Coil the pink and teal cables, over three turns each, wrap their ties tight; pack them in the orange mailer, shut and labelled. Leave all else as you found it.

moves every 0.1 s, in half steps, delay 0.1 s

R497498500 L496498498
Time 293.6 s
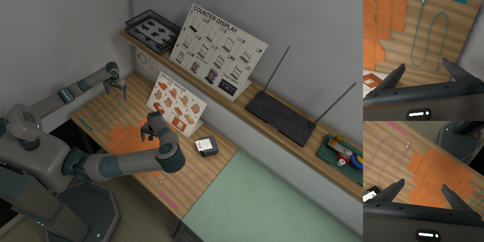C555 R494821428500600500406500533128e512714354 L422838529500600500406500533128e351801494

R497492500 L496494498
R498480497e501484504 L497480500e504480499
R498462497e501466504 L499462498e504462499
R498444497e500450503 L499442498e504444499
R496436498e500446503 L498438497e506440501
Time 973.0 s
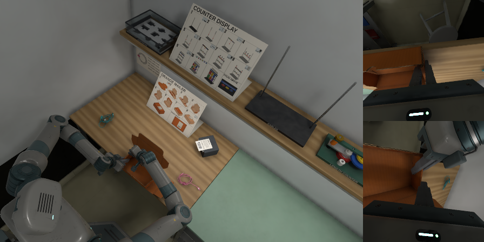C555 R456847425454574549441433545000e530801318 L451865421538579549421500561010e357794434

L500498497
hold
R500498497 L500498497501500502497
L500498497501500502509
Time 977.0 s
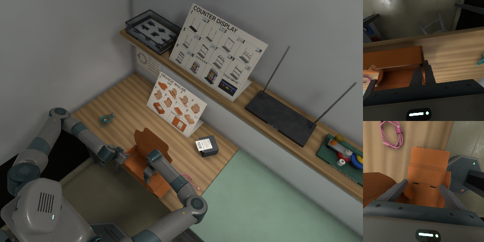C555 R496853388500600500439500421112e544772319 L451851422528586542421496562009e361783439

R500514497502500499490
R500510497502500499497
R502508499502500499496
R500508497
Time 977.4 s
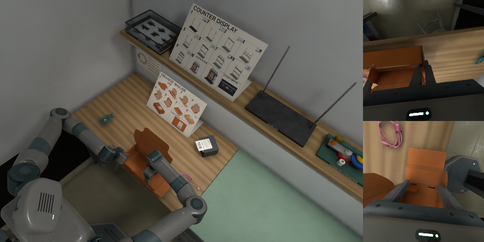C555 R496855388500600499439499421099e544773319 L451851423527586544420494560009e362784439

R502508499
hold
hold
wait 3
R502494499 L500508490494504489500
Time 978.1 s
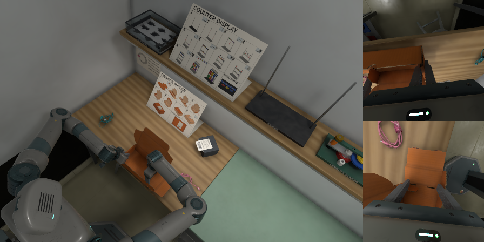C555 R496855388499600499440499420093e544773319 L451851423527586544420494560009e363784439

R503480500 L497522490497504487500
R501468502 L496534488501502484500
R501462502e504474505 L493538491506502485500
R497460500 L492540493511502491500
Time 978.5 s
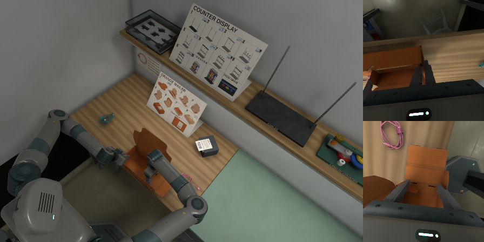C555 R497852388500600499439500421093e544772319 L452855422533584543420500561008e359787438

R498462497 L496538495512502493500
R498470494 L498534494509500495500
R499478496 L499528496506500495500
R499486496 L499520496
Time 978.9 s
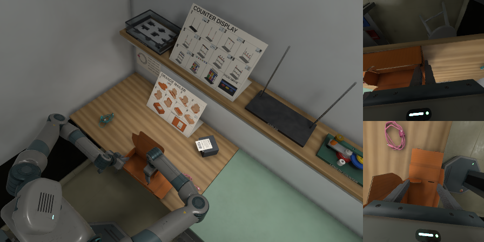C555 R496846388500600500439500421093e545767319 L451861421537580548421500561008e356793435

L498516497e502504499
L499510498
hold
L499506498
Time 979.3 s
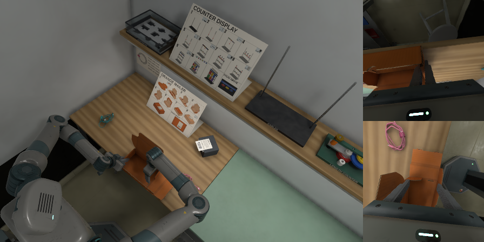C555 R496845388500600500439500421093e545767319 L451864421539578550421500561008e356794434

hold
hold
R489500463500500500460
R481500426500502500460
R473506394500502500460
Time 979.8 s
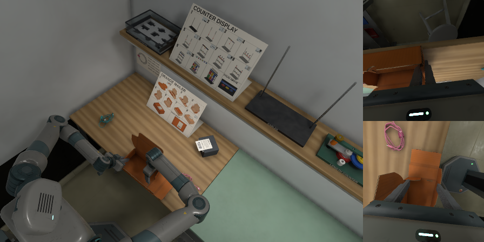C555 R495845385500600500439500421075e546767319 L451864421539577550421500561008e356795434

R474514388501500502460
R476532397500500500460
R479550418498500501478
R485566448e502538476
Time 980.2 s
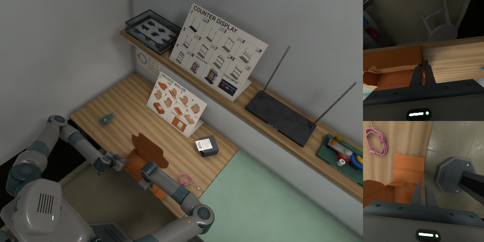C555 R491848367501600501439501421000e551770309 L451864421539577550421500561008e356795434

R495570481
R508560504500500500500
R518542519
R524522527
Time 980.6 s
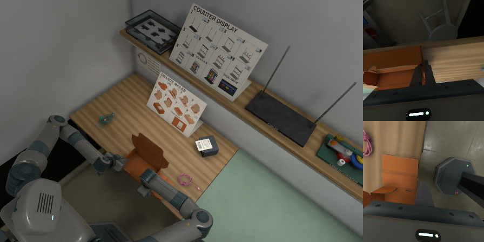C555 R490860364500600500438500421000e550776306 L451864421539577550421500561008e356794434

R529508533
R524500540
R517498545
R504498550
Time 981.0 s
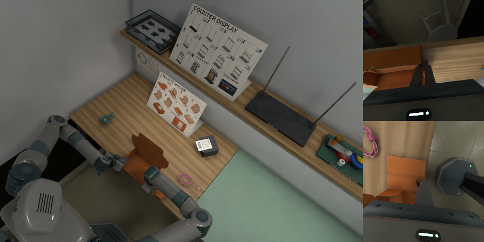C555 R495862370500600500438500421000e550777307 L451864421539577550421500561008e356794434

R492498552
R483498549
R478498543
R474498535
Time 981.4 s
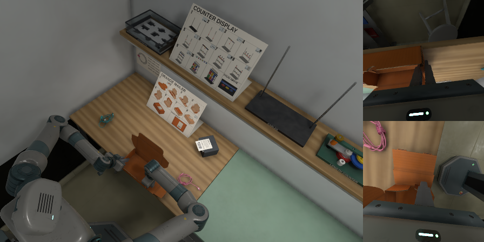C555 R494862379500600500438500421000e546777313 L451864421539577550421500561008e356794434

R472498529
R470498521
R471498515
R478498507
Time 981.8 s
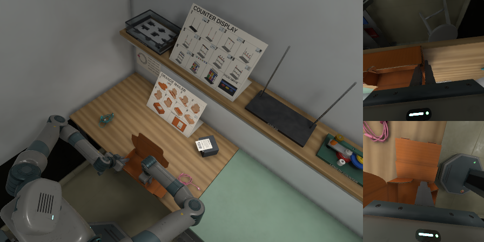C555 R489862384500600500439500421000e542778319 L451864421539577550421500561008e356794434

R491498502
R512490493
R529478482
R536456475e532464473
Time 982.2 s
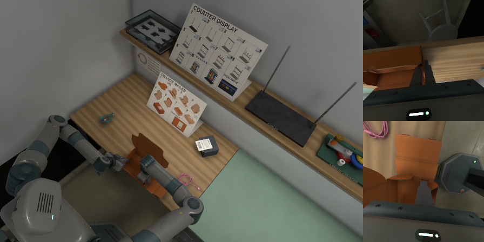C555 R488861384500600500439500421000e541778320 L451864421539577550421500561008e356794434

R532440475500500500540
R526432498500500500540
R523436523500500500540
R518458536498500501540
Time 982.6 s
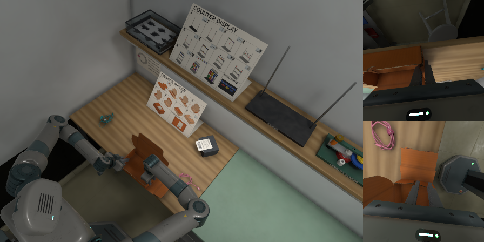C555 R494851382500600501438501421040e546772316 L451864421539577550421500561008e356795434

R511484534498500501540
R507498522500500500540
R503500510500500500532
R501500502
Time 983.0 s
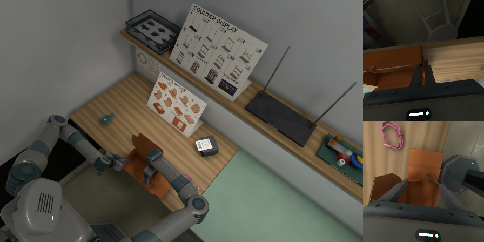C555 R496848387500600500438500421112e545769319 L451864421539577550421500561008e356795434

hold
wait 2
R502498473502500499460
R503498449502500499460
R505502428500500500460
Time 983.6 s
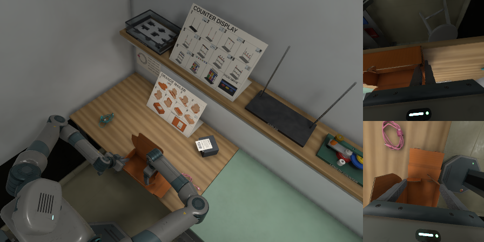C555 R496848387500600500439500421103e545769318 L451864421539577550421500561008e356795434

R505508425500500500460
R504516436500500500460
R502524453500500500466
R499536473
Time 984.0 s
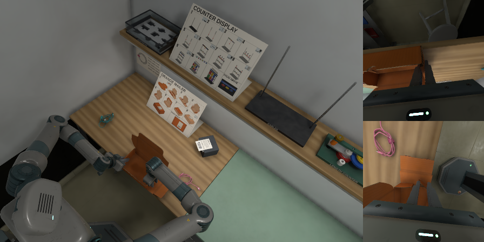C555 R497849375500600501439501421023e550770310 L451864421539577550421500561008e356795434

R500546487
R497550500
R497548510
R490536526
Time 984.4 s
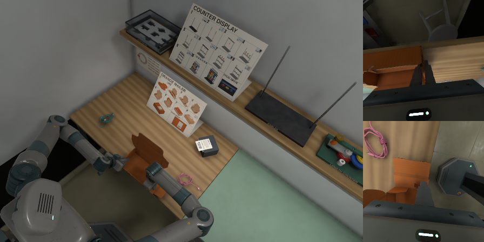C555 R497857372500600501439501421000e550774307 L451864421539577550421500561008e356795434

R482522542500500500500
R477508548e470502549
R473500547
R468498540
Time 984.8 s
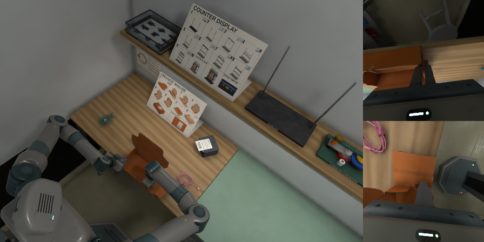C555 R494862378500600500439500421000e546778313 L451864421539577550421500561008e356795434

R463498534
R458498525
R457498516
R457498506
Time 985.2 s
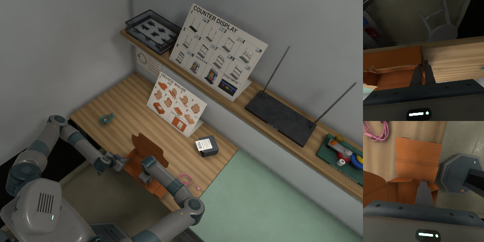C555 R489862384500600500438500421000e542778320 L451864421539577550421500561008e356794434

R460498501
R468498495
R477498493
R485500494
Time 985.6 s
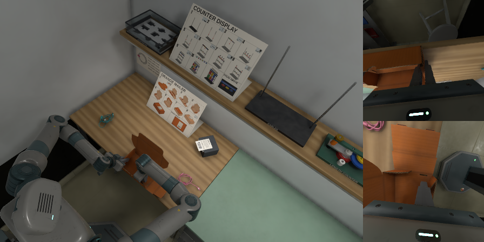C555 R482862385500600500438500421000e538779324 L451864421539577550421500561008e356794434

R496498495
R523496500
R548490500
R564484491
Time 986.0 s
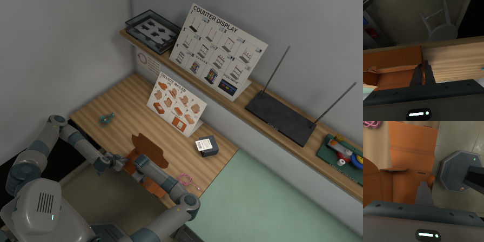C555 R481862385500600500439500421000e538779324 L451864421539577550421500561008e356794434

R560476479
R546462472
R533446474500500500540
R526436498500500500540
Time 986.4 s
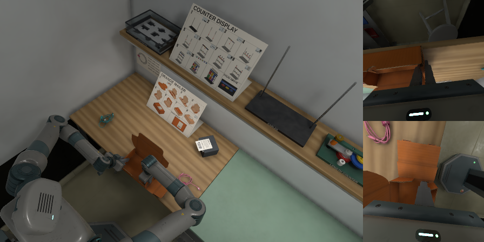C555 R491858382500600501438500421000e544776318 L451864421539577550421500561008e356794434

R523436523500500500540e506456511
R518460536498500501540
R513484536500498500540
R507500522500498500532
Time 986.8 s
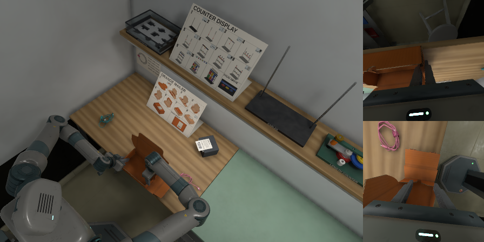C555 R495848384500600501438500421080e546769317 L451864421539577550421500561008e356795434

hold
hold
hold
L500498497500500500500
hold
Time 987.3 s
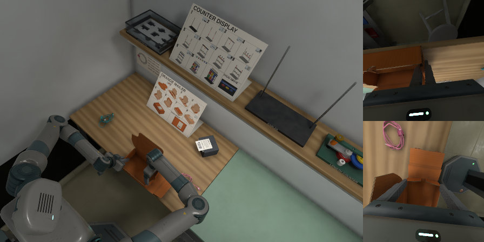C555 R496848387500600500439500421112e545769319 L451864421539577550421500561008e356795434

hold
hold
R500510497 L499498498500500500522
R500520497500502500500
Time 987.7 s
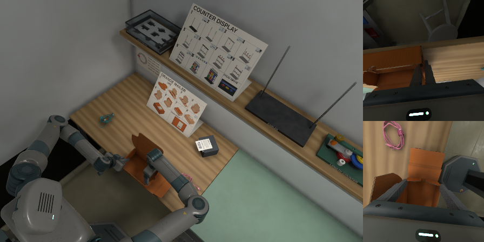C555 R496848388500600500439500421112e545769319 L451864421539577550421500561008e356795434

R500530497
R499528498 L500498497500500500497
R499524498
R499516498
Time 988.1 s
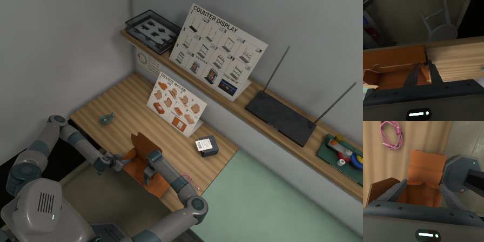C555 R496853388500600500438500421112e545771319 L451864421539577550421500561029e356795434

R500510497
R500508497500500500493
hold
R500508497500500500494 L498496497
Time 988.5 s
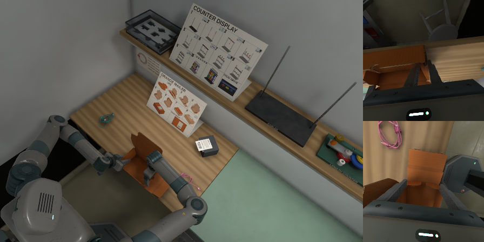C555 R496855388500600500438500421105e544773319 L451864421539577550421500561028e356795434

L488482484498500504503
R500508497500500500494 L479462473496500505500
R500510497 L481442472492500509500
L488432481487500510500e512454521
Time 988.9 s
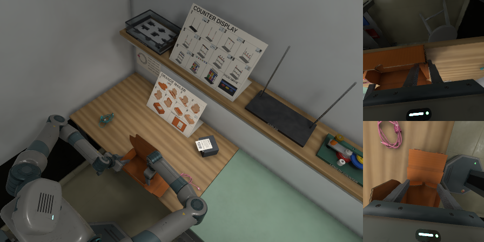C555 R496855388500600501439500421093e544773318 L449861419538578549421500561031e356794434

L504434502484500512500
L515444516483500514497
L522464526487500510500
L522482526
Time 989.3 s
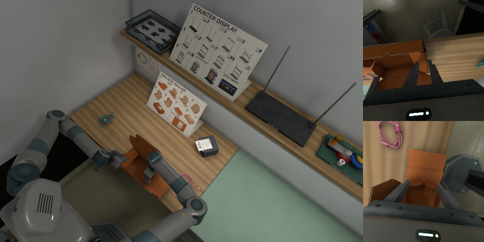C555 R496855388500600501439501421093e544773318 L449851419533584543421500561031e358786438

L515494516
hold
hold
hold
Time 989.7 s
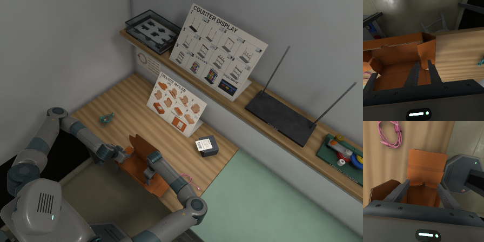C555 R496855388500600501439501421093e544773318 L452849422530586540421500561028e359783439

L500498497500500500503
hold
hold
hold
L482492506478502494519
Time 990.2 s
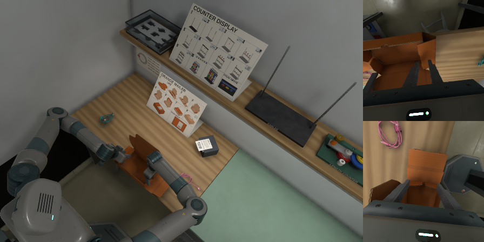C555 R496855388500600501439501421093e544773318 L452849422531586540421500561031e359783439

L467486513455504487500
L455484520435504482500
L457488516430506478500
L466496511432510477500
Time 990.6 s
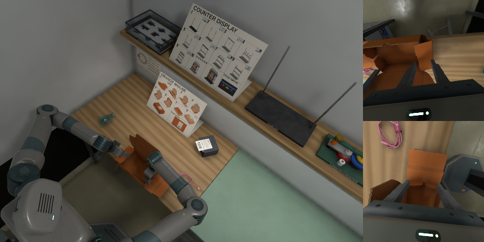C555 R496855388499600501439501421093e544773318 L447848424535591521422516561050e345777439

L475504510433514476500e413488474
L482518509436518476500e444530470
L486530508438520475500e472552474
L500538497454514480500
